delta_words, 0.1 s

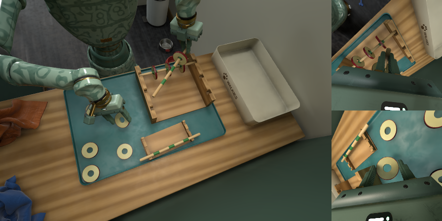R -103 633 181, 38 88 -28, -92 38 -5, 61. L 152 539 472, 23 97 -13, 83 -26 -49, 10. Base. Camera 1527, 11 93 34, 99 -12 0

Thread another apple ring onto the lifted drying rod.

R right 27 up 24 away 5 tipaway 9 cw 1 tipright 5 close 1 L right 0 tipaway 0 close 10 B500500500
